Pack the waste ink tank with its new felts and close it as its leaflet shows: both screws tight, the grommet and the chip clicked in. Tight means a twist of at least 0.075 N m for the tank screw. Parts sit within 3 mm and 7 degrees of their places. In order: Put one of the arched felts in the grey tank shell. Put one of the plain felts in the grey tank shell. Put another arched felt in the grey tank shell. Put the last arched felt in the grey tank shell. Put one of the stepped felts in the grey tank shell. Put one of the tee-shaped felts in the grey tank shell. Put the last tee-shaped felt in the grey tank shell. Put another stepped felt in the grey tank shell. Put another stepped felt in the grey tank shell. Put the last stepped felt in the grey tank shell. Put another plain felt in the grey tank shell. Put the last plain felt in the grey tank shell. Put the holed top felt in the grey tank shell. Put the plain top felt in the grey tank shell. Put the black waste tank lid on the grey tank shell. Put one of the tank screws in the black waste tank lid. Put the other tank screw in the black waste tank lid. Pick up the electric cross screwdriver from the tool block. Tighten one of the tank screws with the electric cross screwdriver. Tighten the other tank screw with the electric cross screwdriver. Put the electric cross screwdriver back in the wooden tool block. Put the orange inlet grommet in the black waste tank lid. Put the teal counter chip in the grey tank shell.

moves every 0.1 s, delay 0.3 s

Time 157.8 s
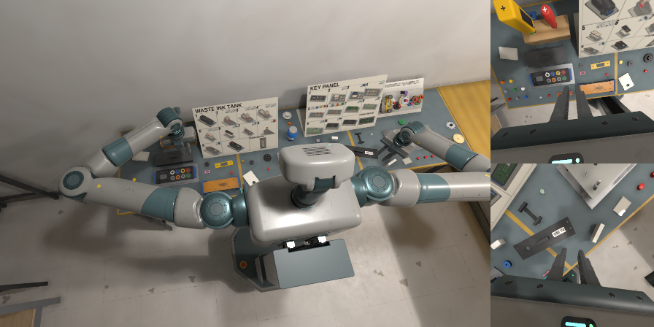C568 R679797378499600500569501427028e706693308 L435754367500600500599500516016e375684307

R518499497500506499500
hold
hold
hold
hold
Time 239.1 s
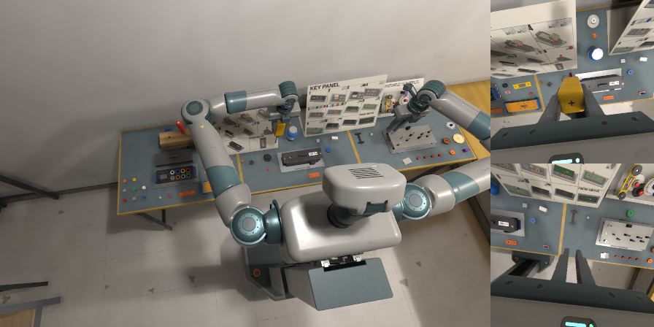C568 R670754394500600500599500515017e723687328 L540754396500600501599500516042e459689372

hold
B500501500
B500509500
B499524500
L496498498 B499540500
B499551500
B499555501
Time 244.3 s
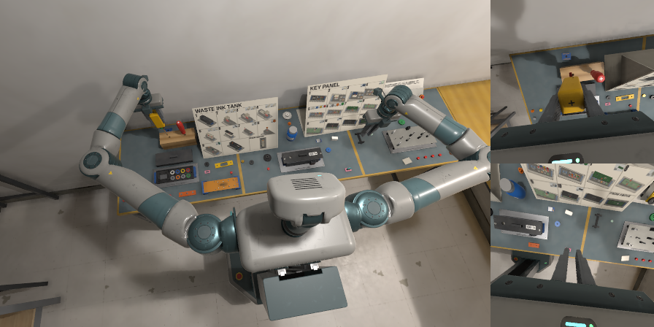C568 R640754389500600500599500516017e693687323 L397757410500600501599500517042e382691325

L502514498
L501516498
L501516499
L500517499e502506502
L500522499e502506502
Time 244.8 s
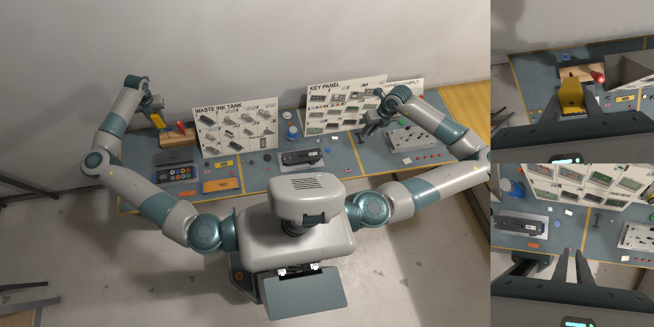C568 R640754389500600500599500516017e693687323 L397760411500600501599500517042e382692326

L500527498
L500531498
L500529499
L500523499
L500516499
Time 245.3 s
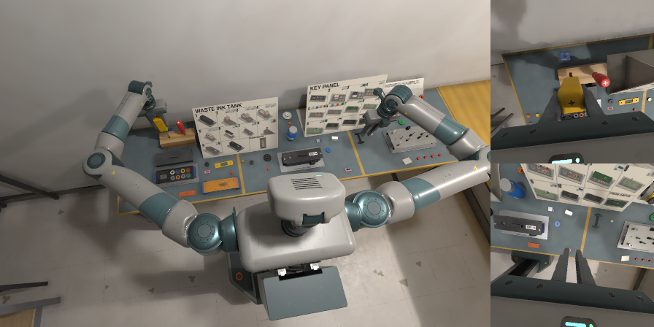C568 R640754389500600500599500516017e693687323 L397769410500600501599500517042e382695326

hold
L500503499
hold
hold
hold
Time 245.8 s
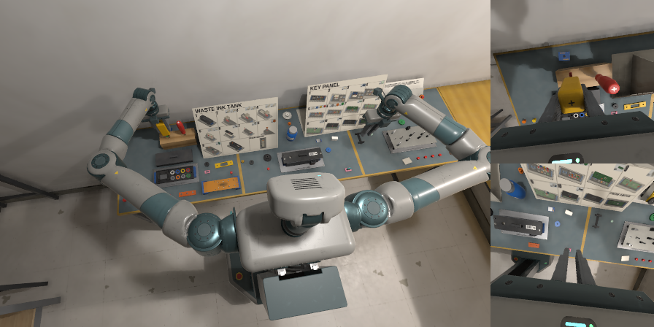C568 R640754389500600500599500516017e693687323 L397778410500600501599500517042e383699326

R493501503500500500515 L500500499501500500520
R485503509500500499500
R468508520
R453512531501500498500 L500500499500500500500
R440516540501500497500e463495572
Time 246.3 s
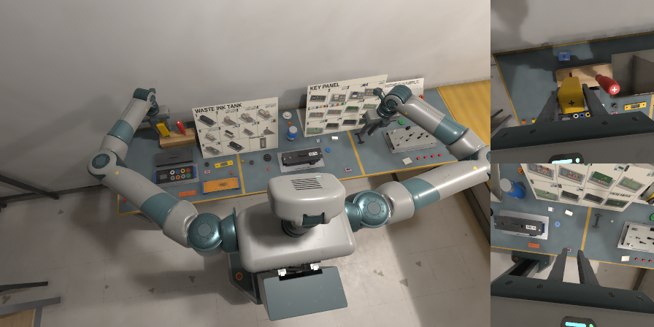C568 R639754390500600500599500516032e693687323 L397779411500600501599500517061e383699326

R432518545501500497500 L499498499
R428519547501500497500 L499491498
R427520547501500497500 L500481498
R426519547 L500463498
R426519547501500498500 L501448498
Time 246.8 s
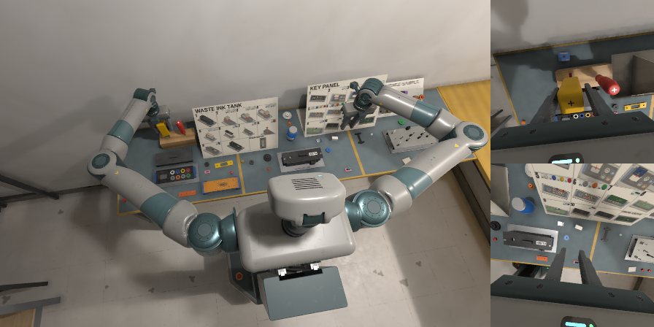C568 R619760404504600500599496516032e683686345 L397779411500600501599500517062e383699326

R427519548502500498500e426507562 L500440497
R429519547502500497500 L501440496
R437517542 L504452490
R446516535502500498500 L510467481
R459525526 L519483464
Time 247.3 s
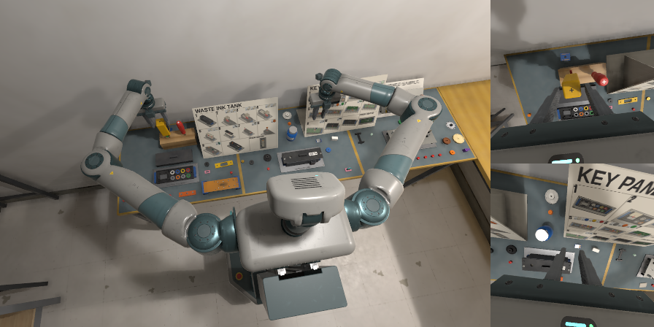C568 R589768423508600500599492515032e657688373 L397762410500600502599500517062e382693325

R468537520 L527493447
R475551517 L535499432
R478559516 L540501422
R483553513 L542503418
R488541510 L543503417e484500457
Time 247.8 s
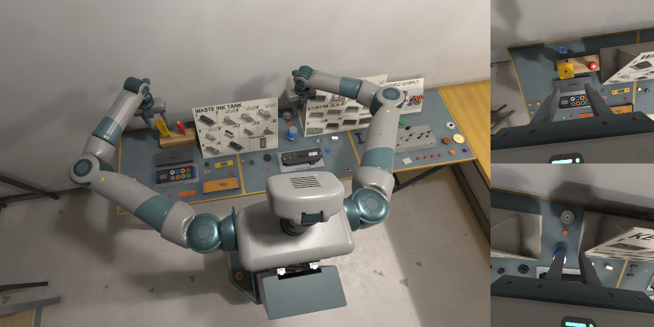C568 R570778436510599501598490515032e633692386 L403752399500600502599500517062e378688318

R494523505 L541503420498500499500e488499462
L539502425e491499468
L532502440e494500477
L523501457
L514501475
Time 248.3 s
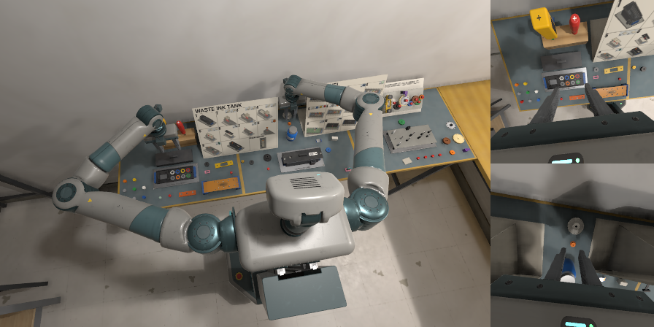C568 R563796440510599501598490515032e622704389 L419753368499600502598500517062e370688299

hold
hold
hold
hold
hold
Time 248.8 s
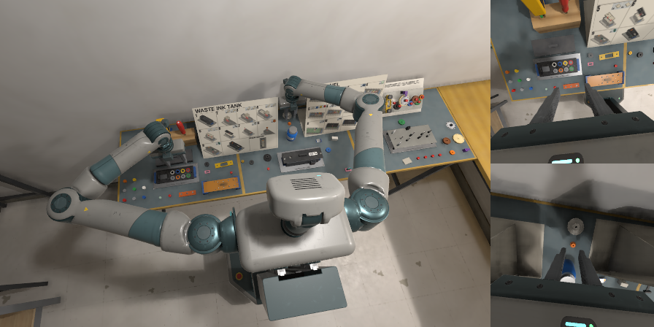C568 R563796440510599502598490515032e622704389 L426754354500600501598500517062e368688291

hold
R502499500 L502499499
R503500500 L503499500
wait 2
R502499499
hold
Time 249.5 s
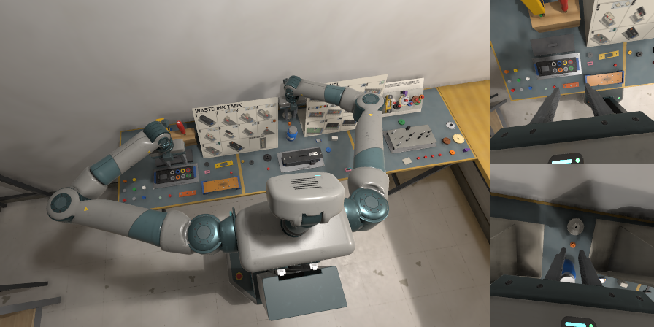C568 R563796440510599502598490515032e622704389 L426754354500600501598500517062e368688291

hold
R501505500
R502513501
R503526501
R505536500
R505538500
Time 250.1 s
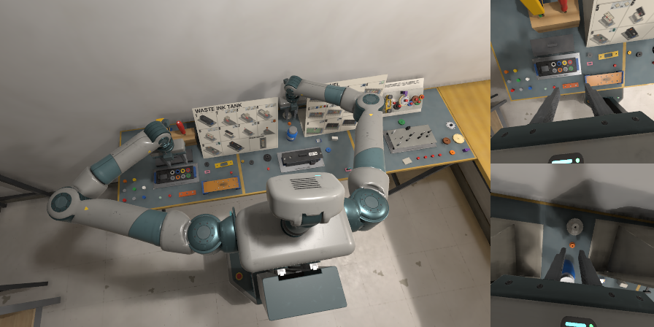C568 R564797441510599502598490515032e622704389 L427754354500600501599500517062e368688292

R504534499
R504525500
R503518499
R502510499
hold
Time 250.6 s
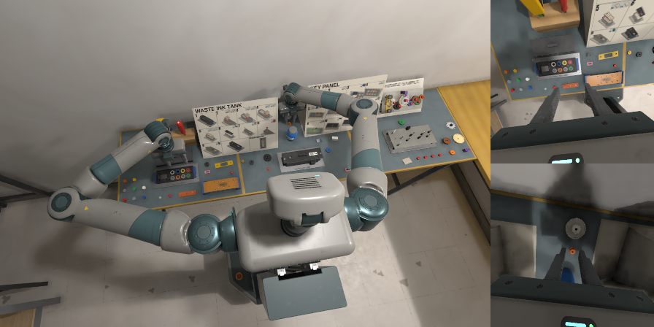C568 R565810441510599501598490515032e620712389 L427754354500600501599500517062e368688292

hold
R501499499500500501468
R501499499
hold
R501499499500500500500
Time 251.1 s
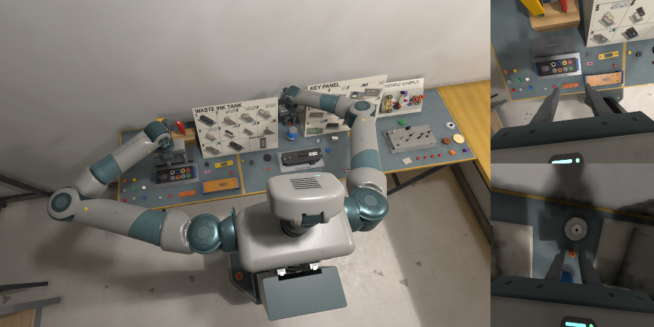C568 R565814441510599502598490515032e619714388 L427754354500600501599500517062e368688292

hold
hold
R500492499
R500482499
R500464499
R501450498
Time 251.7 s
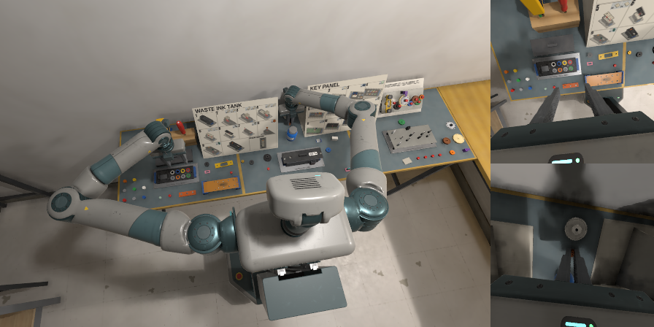C568 R565814441510600502598490515008e619714388 L427754354500600501598500517062e368688292

R501444495
R501447490
R502456483499500501500
R503465476e519479496
R504475468e521484494
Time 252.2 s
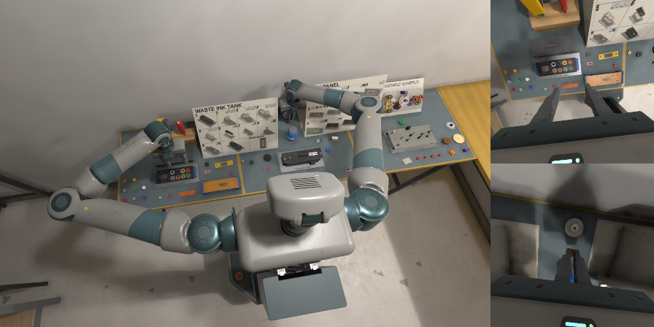C568 R565801441509600502598490515008e623707389 L427754354500600501599500517062e368688292

R504483463499500502500e522487493
R504489458e523495491
R504493456499500502500e524496490
R504497455499500502500
R503499456499500502500
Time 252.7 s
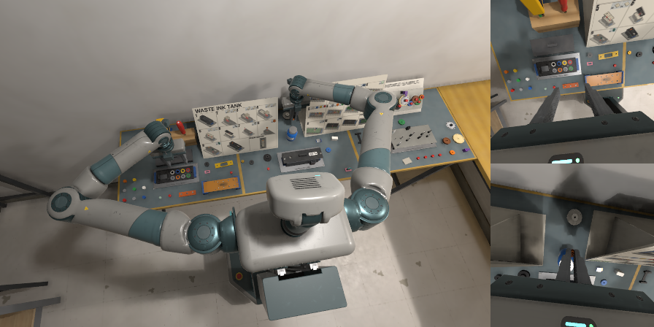C568 R566787432508600502598491515008e631698387 L427754354500600501598500517062e368688292

R500502457499500502500
R497505456499500502500
R492511449499500503500
R489517441499500503500
R487522435499500503500
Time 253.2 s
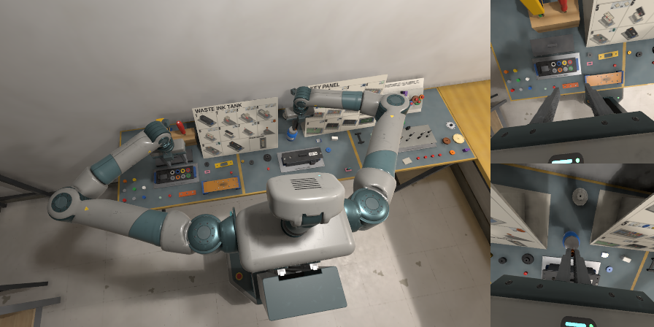C568 R567786415506600502599494515008e640698383 L427754354500600501599500517062e368689292

R487522436499500503500
R490519447499500503500
R493513461
R496507478
R499503489
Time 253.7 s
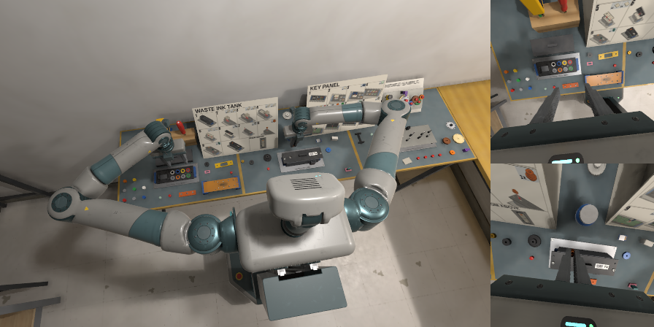C568 R563792392502600501599498515008e643704381 L427754354500600501599500517062e368689292

hold
hold
hold
hold
R501504498
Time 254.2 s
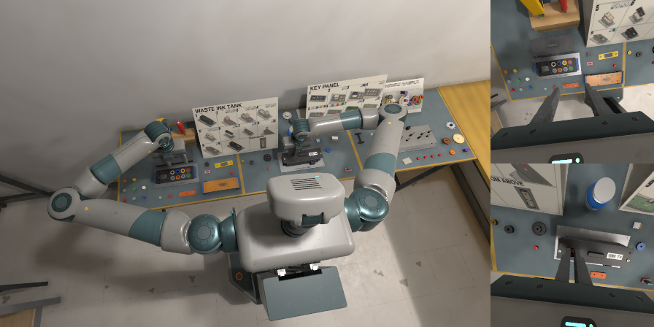C568 R561796382500600500599500515010e643708380 L427754354500600501599500517062e369689292

R501509498
R501511498
R500511499
R500509499
R500508499e497502501
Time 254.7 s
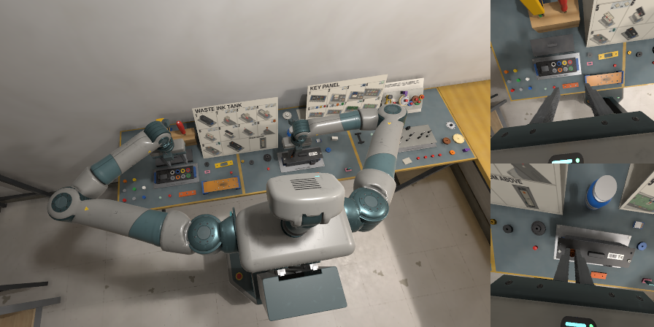C568 R561797382500600500599500515013e643708380 L427754354500600501599500517062e368689292

R501509499
R501510499
R501512499
R501515499
hold
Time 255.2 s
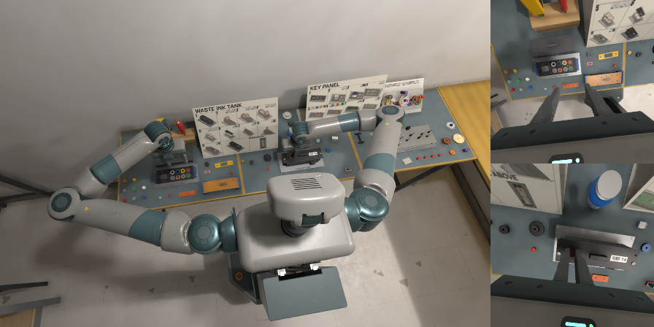C568 R561801382500600500599500515013e642710380 L427754354500600501599500517062e369688292

hold
R501510498
R501506498
R501502498
R501498498
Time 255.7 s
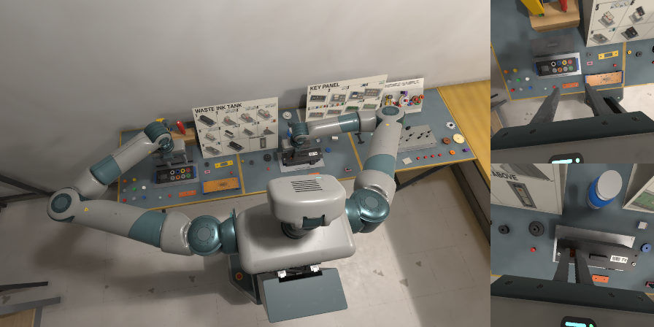C568 R561801382500600501599499516013e642710380 L427754354500600501599500517062e369688292

R501497498
hold
hold
hold
hold
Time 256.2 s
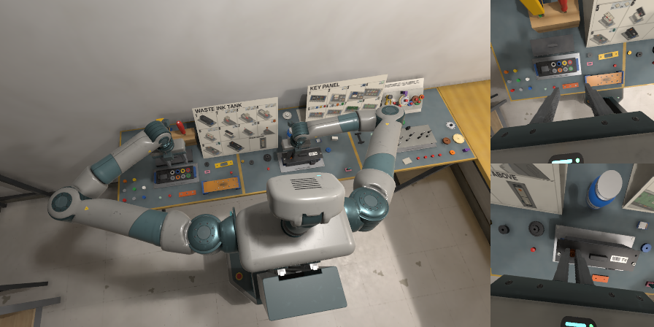C568 R561801382500600501599500516013e642710380 L427754355500600500598500517062e369689292

R501497498499500500511
hold
hold
hold
R501499500
R500494500
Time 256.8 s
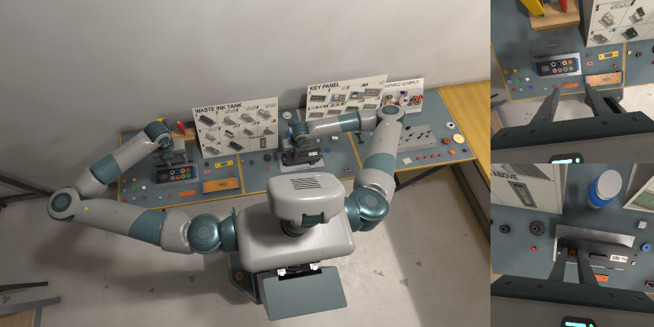C568 R561800382500600500599500516024e642710380 L427754354500600501598500517062e368688292

R502488499
R511485497
R523487495
R535490493
R542492491500500501508
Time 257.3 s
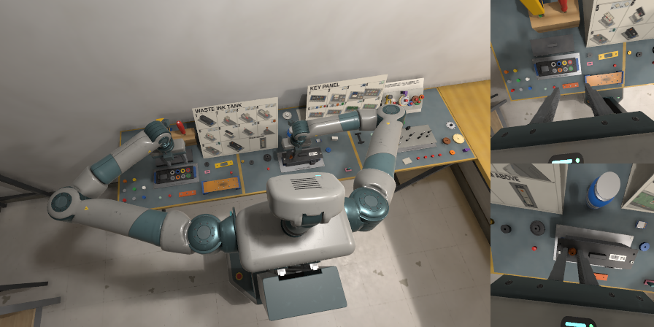C568 R561798382500600500599500516024e642709380 L427754354500600500599500517062e368688292

R547492490
R548493490
R546494491e539488469
R545496491e536487469
R551499490 L500499499
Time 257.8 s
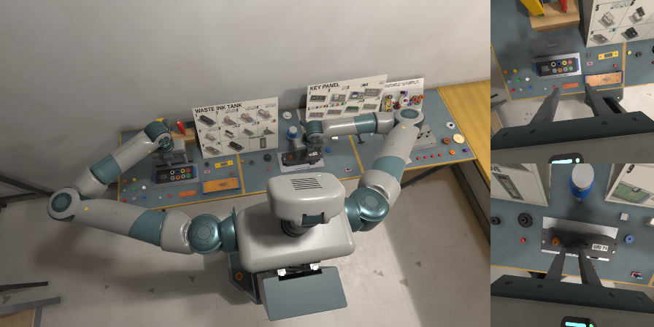C568 R575795379500600500599501515032e655705372 L427754354500600501599500517062e369688292

R560502487500500499500
R571503485
R578504483
R583504482
R583504483
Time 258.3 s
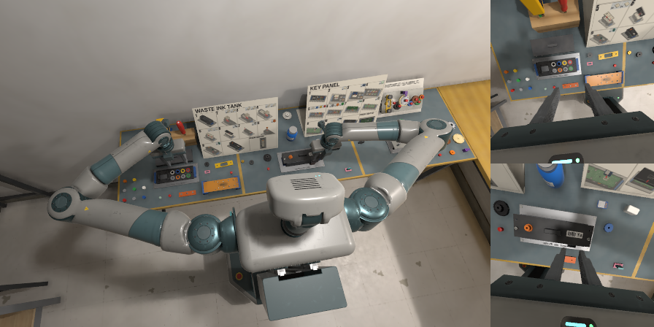C568 R595794376500600500599500516032e672701358 L426754354500600500599500517062e368689292

R579504484
R571503486
R556502489
R539501492
R522501495
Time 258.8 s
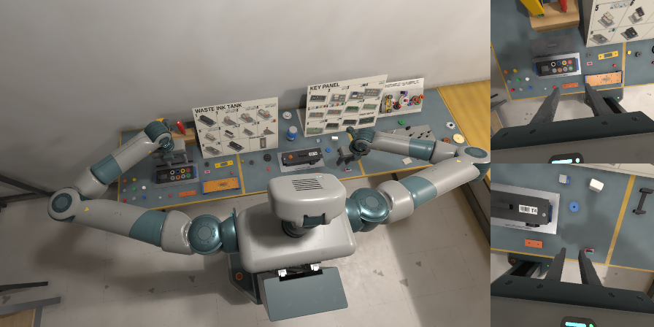C568 R627796370500600500599501516032e691696328 L427754354500600501598500517062e369689292

hold
hold
hold
hold
hold
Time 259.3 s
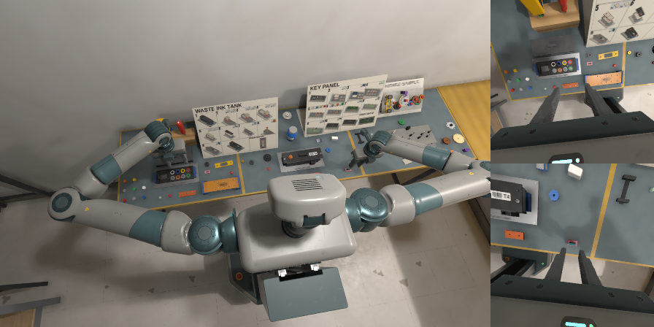C568 R640797367500600500599500516032e696693314 L427754354500600501599500517062e369689292

hold
R499499499
R498499499
hold
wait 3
R500505499
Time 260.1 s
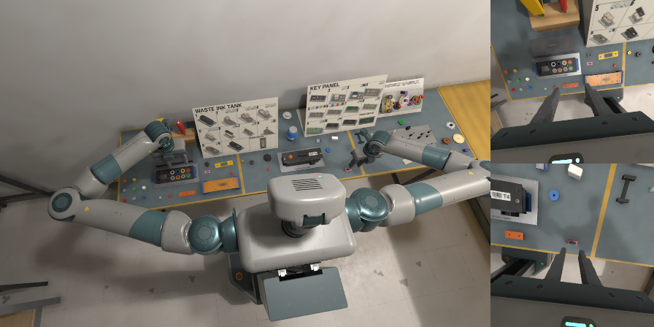C568 R640797367500600500599500515032e696693314 L427754354500600501599500517062e369689292

R500512499
R500524499
R500533499
R500535499
R500532499
R500524499
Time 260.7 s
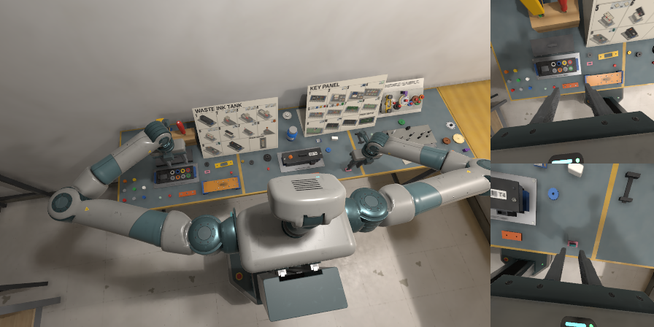C568 R640801367500600500599500516032e695694315 L427754354500600501599500517062e369689292

R500517499
hold
hold
hold
R500500499500500500468
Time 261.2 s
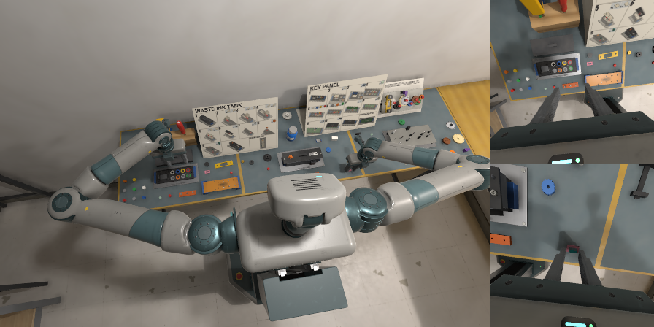C568 R640812368500600500599500516032e693698321 L427754354500600501599500517062e369689292

hold
hold
hold
hold
hold
